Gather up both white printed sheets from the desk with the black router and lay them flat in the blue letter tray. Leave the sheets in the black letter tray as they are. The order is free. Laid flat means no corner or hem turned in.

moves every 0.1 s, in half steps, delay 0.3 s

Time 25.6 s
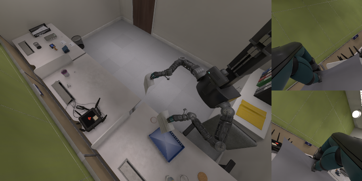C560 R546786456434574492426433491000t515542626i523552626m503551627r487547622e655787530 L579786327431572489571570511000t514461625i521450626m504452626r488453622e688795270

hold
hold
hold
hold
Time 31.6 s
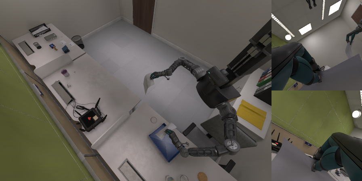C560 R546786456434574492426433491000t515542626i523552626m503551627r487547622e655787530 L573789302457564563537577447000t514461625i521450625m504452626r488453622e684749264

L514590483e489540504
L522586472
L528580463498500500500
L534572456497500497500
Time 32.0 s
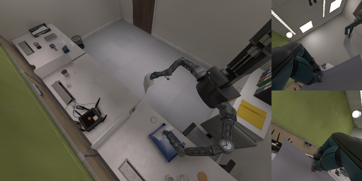C560 R546786456434574492426433491000t515542626i523552626m503551627r487547622e655787530 L572805301455564562538577448000t514461625i521450625m504452626r488453622e680757265

L539568451495500495500
L541566449493500494500
L544564448491500494500
L544562448488500491500
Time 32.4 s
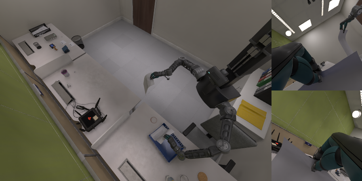C560 R546786456434574492426433491000t515542626i523552626m503551627r487547622e655787530 L578822293456566561538575447000t514461625i521450625m504452626r488453622e680765265

L542560448486500491500
L541562449484500488500
L541562449483500486500
L543560450481500486500
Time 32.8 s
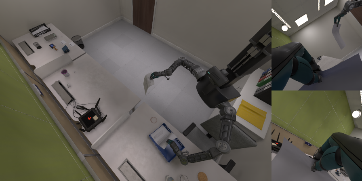C560 R546786456434574492426433491000t515542626i523552626m503551627r487547622e655787530 L587835282459572556542569442000t514461625i521450625m504452626r488453622e682769264

L541556449479500483500e511512498
L537550453477500483500e513512497
L531544460479500485500e509506498
L523534470484500488500
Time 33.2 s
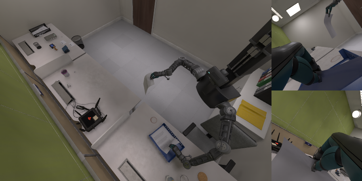C560 R546786456434574492426433491000t515542626i523552626m503551627r487547622e655787530 L596848271466582546548557433000t514461625i521450625m504452626r488453622e684772264

L517526477488500491500
L509514488
hold
hold
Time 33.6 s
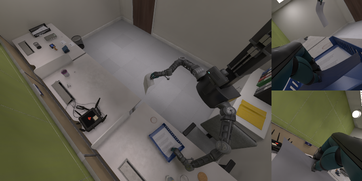C560 R546786456434574492426433491000t515542626i523552626m503551627r487547622e655787530 L602857263475590535553543427000t514461625i521450625m504452626r488453622e685773264

hold
L500500500t502493498i500503499m501501499r500498500
Lt502501499i500495501m500494500r499491500
Lt501509499i500487501m500483501r500485500
Lt501512500i500484501m500486500r500482501
Lt501511500i500485500m500488499r501488500
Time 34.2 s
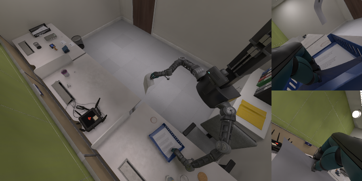C560 R546786456434574492426433491000t515542626i523552626m503551627r487547622e655787530 L603858261476591533553541426000t514461625i521450626m504451626r488452622e685773264

Lt500506500i500493499
Lr500499499
hold
hold
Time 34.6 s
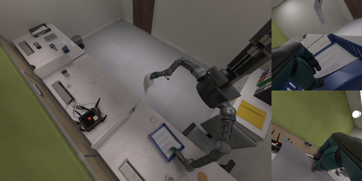C560 R546786456434574492426433491000t515542626i523552626m503551627r487547622e655787530 L603858261476591533553541426023t515472625i521434626m504435626r488434622e685774264

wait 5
L500494500
L502484498
L503470497
L503458495
L506442493498500498500
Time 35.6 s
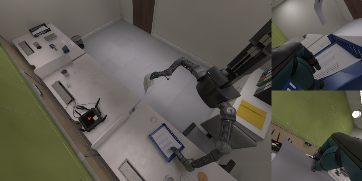C560 R546786456434574492426433491000t515542626i523552626m503551627r487547622e655787530 L603857262476591533553541426025t515473624i521434626m504434625r488433621e685773264

L506426491495500497500e543462482
L506420491493500494500e544460485
L506426491493500494500
L503448495495500495500
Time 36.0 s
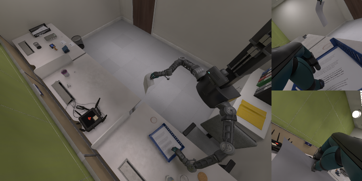C560 R546786456434574492426433491000t515542626i523552626m503551627r487547622e655787530 L604847260477592532554540426025t515473624i521434626m504434625r488433621e690768261

L503476497
hold
L500500500
hold
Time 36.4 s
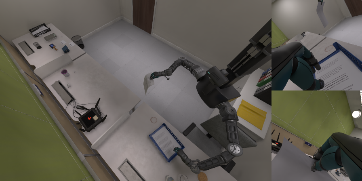C560 R546786456434574492426433491000t515542626i523552626m503551627r487547622e655787530 L605835259480594528555534424025t515473624i521434626m504434625r488433621e697760259

hold
hold
R505500478500492500500 L500484500
R509500457500482502500 L502466500
R512498433497472503500 L502448498500498500500
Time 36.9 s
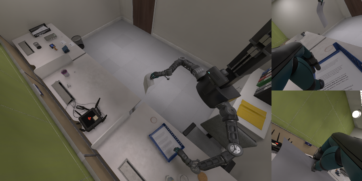C560 R546786456434574492426433491000t515542626i523552626m503551627r487547622e655787530 L605834259480594528555534424025t515473624i521434626m504434625r488433621e697760259

R515498419497466503500e477468503 L503440497500496500500
R516496413499462504500e471462502 L503434497500496500500
R516496413500462502500 L502432498500496500500
R516498413498462502500 L504434499500494500500
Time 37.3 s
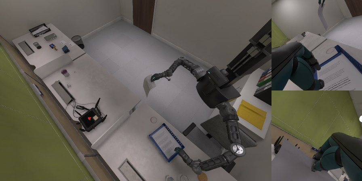C560 R548786445434573482429432481000t515542626i523552626m503551627r487547622e653786530 L606827259480594528556534425025t515473624i521434626m504434625r488433621e700758258

R515500411497462503500 L507434497500490500500
R513500411497462503500 L511434498500488500500
R509498410498462502500 L513434499500486500500
R505496411498462502500 L514438501500482500500
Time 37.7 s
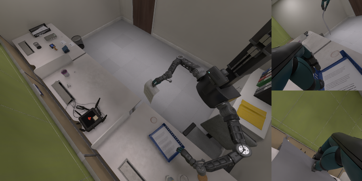C560 R552785427440572465438431463000t514542626i523552626m503551627r487547622e646780529 L606813258478594527559534427025t515473624i521434626m504434625r488433621e706754257

R503498411497462503500 L516440501500478500500
R501498410495462503500 L518444502500476500500
R498498412496462501500 L516448501500478500500
R493498425498468502500 L512460501500484500500
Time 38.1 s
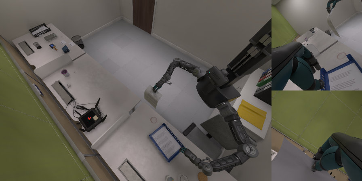C560 R553785408451570449451429449000t514542626i523552626m503551627r487547622e636784522 L609800258475594524567534434025t515473624i521434626m504434625r488433621e716753257

R490498439498474502500 L510470500500488500500
R491502445498476500500e457480462 L510476502500490500500
R490500439500474500500e460518447 L508482502500490500500
R488500430498472502500e462550427 L506484501500492500500
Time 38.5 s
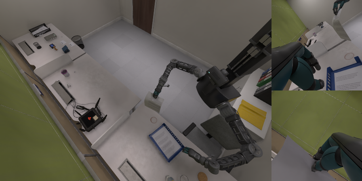C560 R553784390464569437466427440000t514542626i523552626m503551627r487547622e624781513 L612790258473594520576534444025t515473624i521434626m504434625r488433621e726755258

R486498421496468501500 L505486497
R483498415496466501500 L502492498500498500500
R481498408498464502500
R479498408498464502500
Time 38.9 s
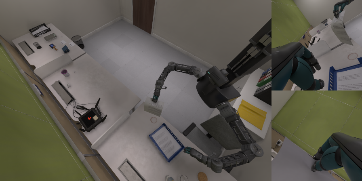C560 R551784377476567430478426436000t514542626i522552626m503551627r487547622e615783502 L613786258471594518579534449025t515473624i521434626m504434625r488433621e729757258

R480496412496464501500
R482498423498468502500
R485498436498476502500
R488496452498482500500e485468425
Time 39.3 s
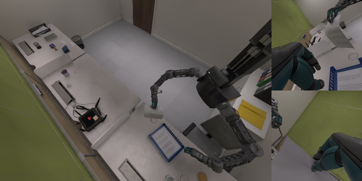C560 R547784358495566425495425434000t514542626i522552626m503551627r487547622e607793477 L613785258471594518580534450025t515473624i521434626m504434625r488433621e730757258

R490500469500488500500e490472449
R495500487
hold
hold
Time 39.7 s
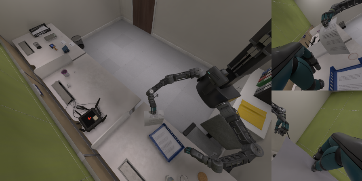C560 R545783346508564424507423436000t514542626i522551626m503551627r487547622e602789455 L613786258471594518580534450025t515473624i521434626m504434625r488433621e730757258

hold
hold
hold
R500500500 B500500505
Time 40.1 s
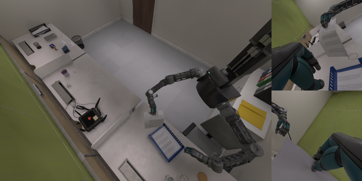C560 R544784345509564424508423436000t514542626i522551626m503551627r487547622e602787452 L613786258471594518580534450025t515473624i521434626m504434625r488433621e730757258

B500500515
B500500530
B500500544
B500500556
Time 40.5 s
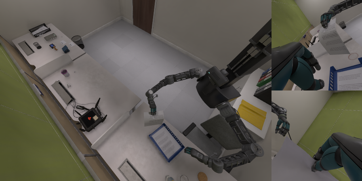C560 R544784344509564424508424436000t514542626i522551626m503551627r487547622e601787452 L614786257471594518580534451025t515473624i521434626m504434625r488433621e730757258

B500500566
B500500573
B500500576
B500500577
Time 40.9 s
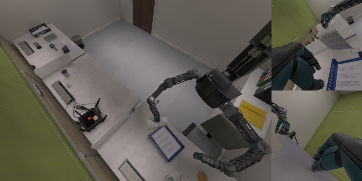C560 R554784322519564426517423438000t514542626i522551626m503551627r487547622e596787439 L634786246469594514586534462025t515473624i521434626m504434625r488433621e746757262

B500500575
B500500570
B500500562
B500500551
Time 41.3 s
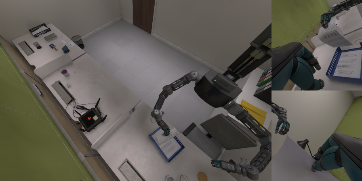C560 R575784291535564432530423443000t514542626i522551626m503551627r487547622e591787415 L670785234467594507592534481025t515473624i521434626m504434625r488433621e775757274

B500500539
B500500525
B500500511
hold
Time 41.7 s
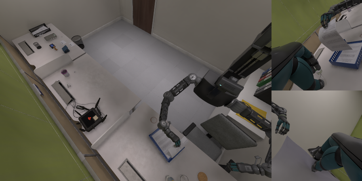C560 R595784270546564439539423449000t514542626i522551626m503551627r487547622e590787394 L699785231466594501594534497025t515473624i521434626m504434625r488433621e797757289

hold
hold
hold
hold
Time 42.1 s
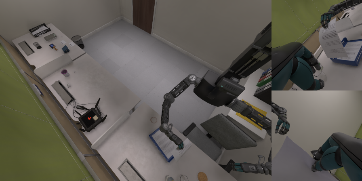C560 R599784267548564440541424450000t514542626i522551626m503551627r487547622e590787388 L704786231466594500594534500025t515473624i521434626m504434625r488433621e802757293

hold
hold
hold
hold
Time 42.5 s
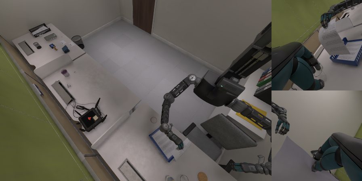C560 R599784267548564440540423450000t514542626i522551626m503551627r487547622e590787389 L704786231466594500594534500025t515473624i521434626m504434625r488433621e802757293

hold
hold
hold
hold
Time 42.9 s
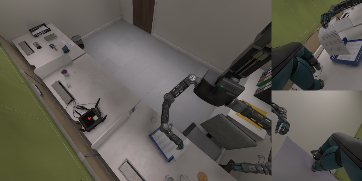C560 R599784267548564440540423450000t514542626i522551626m503551627r487547622e590787389 L704786231466594500594534500025t515473624i521434626m504434625r488433621e802757293

R493502505500502500500
R487504512500504500500
R480510516500506500500
R478514518500508500500
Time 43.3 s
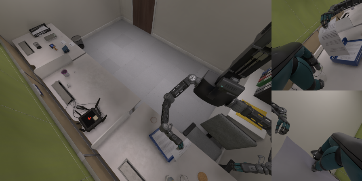C560 R599784267548564440540423450000t514542626i522551626m503551627r487547622e590787389 L704786231466594500594534500025t515473624i521434626m504434625r488433621e802757293

R478522518500508498500
R482532517
R488544510500502500500
R493558505500502500500
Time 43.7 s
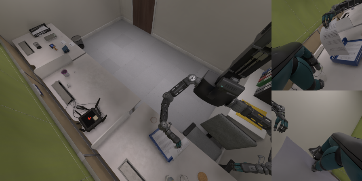C560 R595786270545564438538424448000t514542626i522551626m503551627r487547622e589789393 L704786231466594500594534500025t515473624i521434626m504434625r488433621e802757293

R497570503
R497580503e516528503
R496586507e516526503
R494590511e515526505
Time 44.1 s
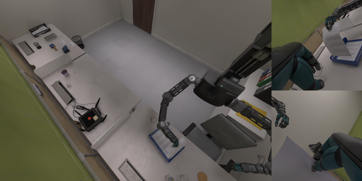C560 R592796272544564437536423447000t514542626i522551626m503551627r487547622e589794396 L704786231466594500594534500025t515473624i521434626m504434625r488433621e802757293

R487590522502500502500
R478586534
R470578545505500503500
R465574550509500506500
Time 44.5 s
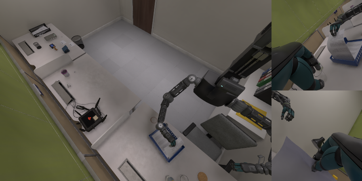C560 R591814274544564437536423447000t514542626i522551626m503551627r487547622e592800396 L704786231466594500594534500025t515473624i521434626m504434625r488433621e802757293

R464570554510500508500
R464568556512500509500
R464566556516500512500
R462564555519500514500e481494533
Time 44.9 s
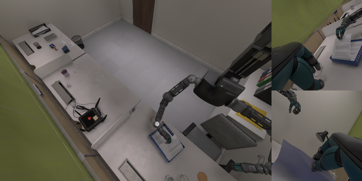C560 R585830283541568440539427444000t514542626i522551626m503551627r487547622e593805401 L704786231466594500594534500025t515473624i521434626m504434625r488433621e802757293

R461562557523500515500
R461560557525500518500
R467554550523500517500
R471546543521500515500
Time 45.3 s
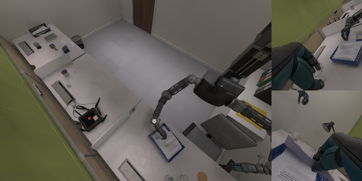C560 R578845295535578449545438436000t514542626i522551626m503551627r487547622e591806408 L704786231466594500594534500025t515473624i521434626m504434625r488433621e802757293

R476534534518500512500
R481524524514500509500
R491514512
hold
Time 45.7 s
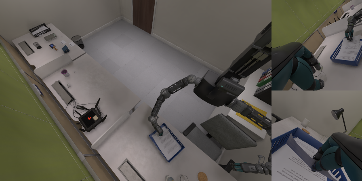C560 R571856306526589462550454427000t514542626i522551626m503551627r487547622e588804413 L704786231466594500594534500025t515473624i521434626m504434625r488433621e802757293

R500500500
hold
hold
hold
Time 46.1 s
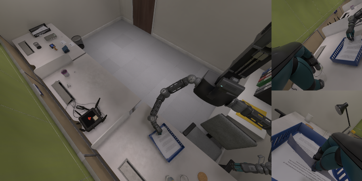C560 R569858309524591466552459425000t514542626i522551626m503551627r487547622e587804414 L704786231466594500594534500025t515473624i521434626m504434625r488433621e802757293

hold
Rt501508497i498495498m501497498r500502500
Rt501498499i499504500m501506499r499511501
Rt501486499i499517501m501512498r499516500
Rt501483499i499518501m500514500r500517500
Rt501484499i499514499m500513500r501510499
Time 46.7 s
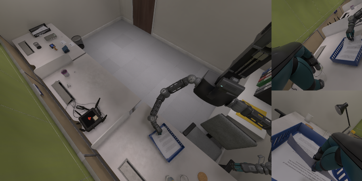C560 R569858309524591466552459425000t514542626i522552626m503552627r487548622e587803414 L704786231466594500594534500025t515473624i521434626m504434625r488433621e802757293

Rt500492499i500505498r501508499
Rt500497500i500501499
hold
hold
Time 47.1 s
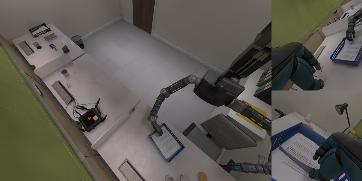C560 R569858309524591466552459425027t515526624i521569626m504567626r487566622e587803414 L704786231466594500594534500025t515473624i521434626m504434625r488433621e802757293

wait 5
R500494502
R500484502
R497468503
R495452505e481480521
